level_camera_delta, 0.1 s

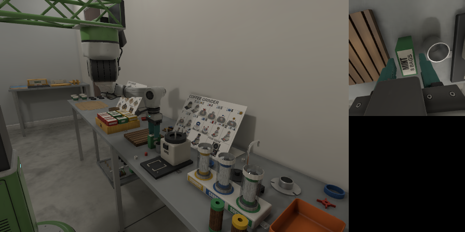R -109 402 954, 0 100 0, 59 0 -81, 48. Base. Camera 483, 0 30 95, 100 -1 0

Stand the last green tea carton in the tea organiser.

R500502500500500500500 B500500500
